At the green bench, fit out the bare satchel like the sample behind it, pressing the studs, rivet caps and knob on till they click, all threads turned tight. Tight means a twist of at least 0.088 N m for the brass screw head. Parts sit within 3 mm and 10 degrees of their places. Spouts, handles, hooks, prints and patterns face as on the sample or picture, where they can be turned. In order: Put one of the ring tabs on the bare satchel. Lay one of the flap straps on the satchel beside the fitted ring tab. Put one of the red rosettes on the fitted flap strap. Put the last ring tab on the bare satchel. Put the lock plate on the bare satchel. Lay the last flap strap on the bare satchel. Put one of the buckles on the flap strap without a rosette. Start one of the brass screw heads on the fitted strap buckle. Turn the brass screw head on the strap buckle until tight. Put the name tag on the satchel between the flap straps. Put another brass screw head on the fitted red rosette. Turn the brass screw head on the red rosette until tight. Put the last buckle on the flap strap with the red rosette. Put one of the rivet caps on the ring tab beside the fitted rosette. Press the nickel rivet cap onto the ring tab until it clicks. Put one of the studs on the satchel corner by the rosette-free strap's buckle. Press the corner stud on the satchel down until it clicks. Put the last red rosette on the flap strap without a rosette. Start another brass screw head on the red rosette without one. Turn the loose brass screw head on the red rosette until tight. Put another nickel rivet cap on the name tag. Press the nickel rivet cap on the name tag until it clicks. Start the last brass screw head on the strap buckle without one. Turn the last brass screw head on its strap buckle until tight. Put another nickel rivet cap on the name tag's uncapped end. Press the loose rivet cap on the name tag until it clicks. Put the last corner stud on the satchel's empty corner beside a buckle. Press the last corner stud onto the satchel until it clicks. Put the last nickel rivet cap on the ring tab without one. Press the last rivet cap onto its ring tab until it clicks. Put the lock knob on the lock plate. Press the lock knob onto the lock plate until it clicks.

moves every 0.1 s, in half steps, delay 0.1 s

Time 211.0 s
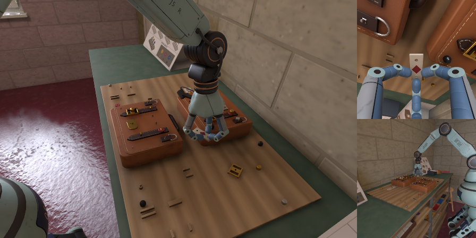C538 R521602366511599487597492524018t500481632i516509632m488507630e453486342

R414490547501526503500
R415490546501524503500
R415490546501524503500
R418490545502524504500
R428492540502524504500
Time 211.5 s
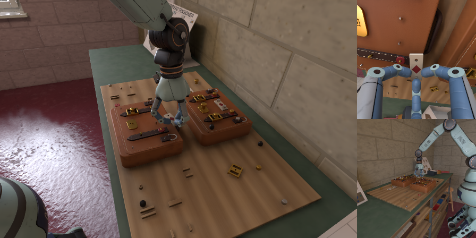C538 R500599377507599485600493503018t500480632i516509632m488506630e444481345

R444492532501520503500
R461496522501516503500
R475498512502512501500
R488498506
hold
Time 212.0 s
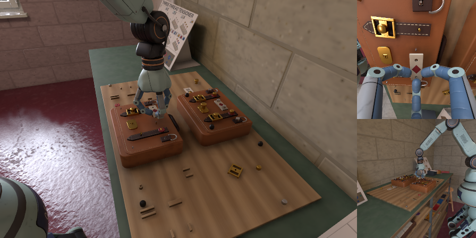C538 R488598383504599486599494488018t500480632i516509632m488506630e438478347

hold
hold
R500508500
R499514502501502498500
R499518502501504498500
R497518501504504498500
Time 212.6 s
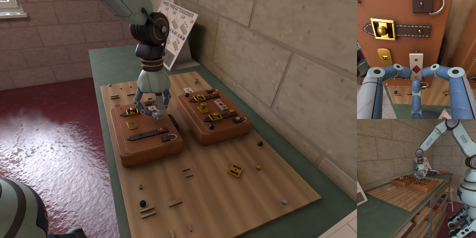C538 R488600384504599486599494487018t500480632i516509632m488506630e439479348

R499518502
R499516502501502498500
hold
hold
hold
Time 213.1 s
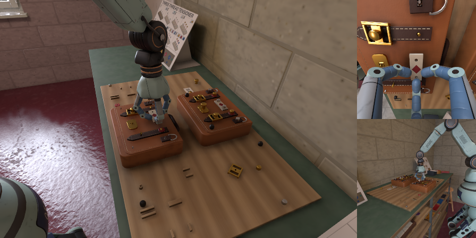C538 R488603384505599487599493485018t500480632i516509632m488506630e439480348

hold
R500504500
R500508500502500501500
R500510500
R500510500
R500510500
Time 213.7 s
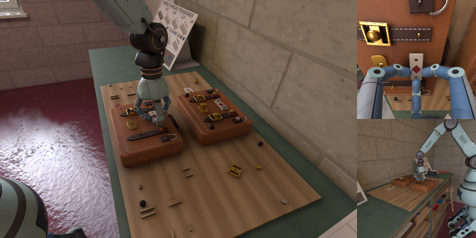C538 R488605384504599488599494484018t500480632i516509632m488506630e440480349

R498510499
R500510500
R500508500
R500506500
R500502500
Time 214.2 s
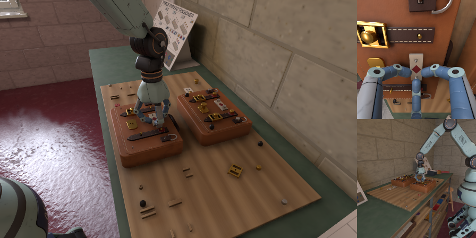C538 R487607384504599488599494485018t500480632i516509632m488506630e441481350

R500500500
hold
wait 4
R500498500t500503499i498496498
Rt500501499i499498499
R500498500t500499500i501500500m499500500
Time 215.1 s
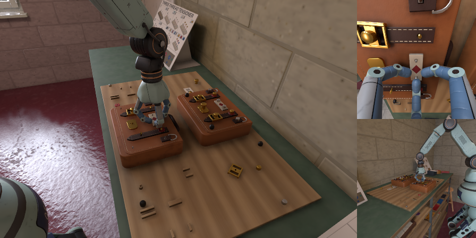C538 R487607384504599488599494485018t500480632i517509632m489506630e441481350

Rt500497500i502501500m497502500
Rt500495500i504502500m496503500
hold
Rt500499500m495503501
R500496500t500503500i499500500m498501502
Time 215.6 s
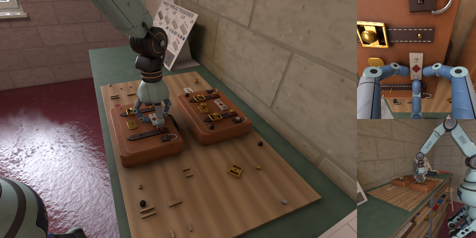C538 R487607384504599488599494485028t500475632i520511632m484509630e441481350

R501482498t500505499i496498499m502499501
R507466497t500504500i496498500m500500502
R526460487500504500500t500503499i497498498m502499499
R550464476502510501500t500499500i500500501m500500501
R576482467504516501500t500502499i496498498m504497498
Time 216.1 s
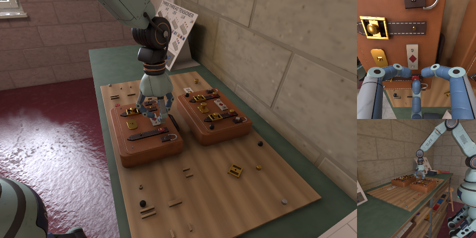C538 R491600382504599488598494482022t500481632i517509631m484509631e439479347

R591500460504520501500t500499501i501501501m499500501
R597508458504522501500t500503500i497498499m502498499
R598510456504524501500t500500501i501501501m497502501
R597510455504526501500
R596510457504526498500
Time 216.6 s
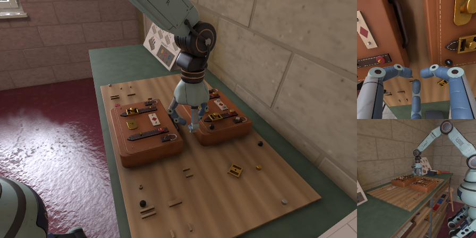C538 R519600370500600493592497460020t500481632i516509632m484509632e455487342

R596510457504526498500
R596512457506526499500
R596512457506526499500
R597510458504526498500
R594510458504522498500
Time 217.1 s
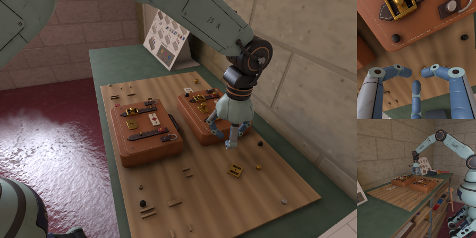C538 R545603359499600497579499439022t500481632i516510632m483510632e470501337

R592512459504520498500
R581518464504516498500
R563522473502512497500
R537526485
R516526494
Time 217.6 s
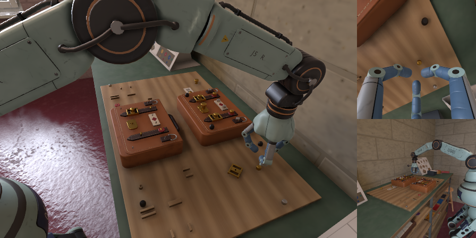C538 R563609351500600500571500429022t500481632i516510632m483510632e482519333

hold
R500504500
hold
hold
R501514503
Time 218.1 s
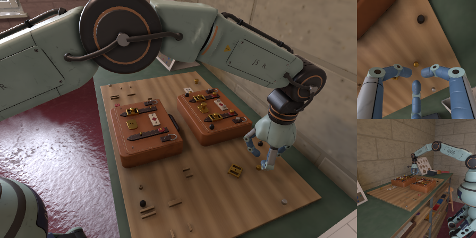C538 R564611350500600500571500429022t500481632i516510632m483510632e483520333

R501526503
R501532503
R499532502
R499534502
R499530502
